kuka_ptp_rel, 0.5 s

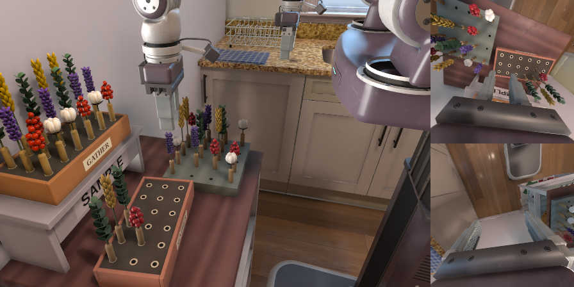R joints 26 5 32 126 0 17 -26, 285 -300 247, 0 0 -100, 0 100 0, 94. L joints 4 31 19 99 -1 31 7, 455 221 232, 0 1 -100, -19 98 1, 31. Torso joints 915. Base. Camera 196 694 511, 27 -80 -54, -95 -32 -1

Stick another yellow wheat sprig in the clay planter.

R: PTP_REL {A1 -0.05, A2 0.04, A3 -0.01, A4 -0.05, A5 -0.03, A6 0.03, A7 0.07}
L: PTP_REL {A1 -17.34, A2 -4.02, A3 2.40, A4 5.08, A5 0.11, A6 -3.44, A7 17.25}
